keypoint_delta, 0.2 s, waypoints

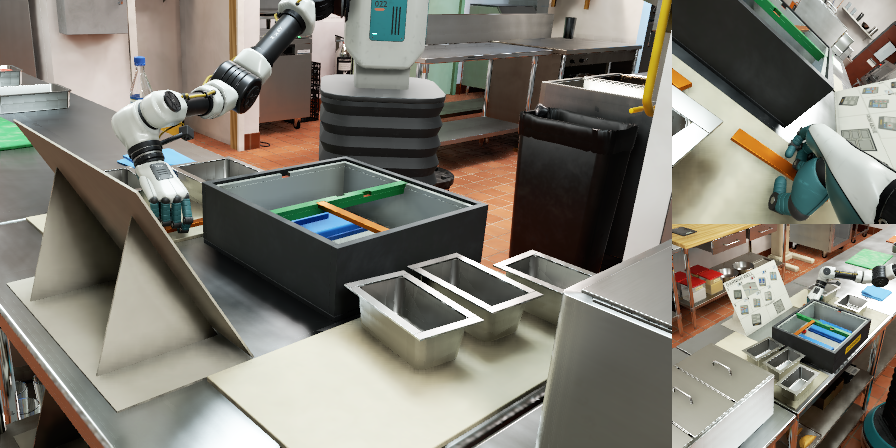R -295 490 1226, 0 100 0, 67 0 -74, 17, tips 17 25 106, 17 69 108, 6 44 74, -10 40 66, -21 39 60. Base. Camera 1395, 2 35 94, 100 -4 0

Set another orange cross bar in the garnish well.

R500500500505500494495500505t500505500i500495500m500500500r500501500l501500500 B500500500
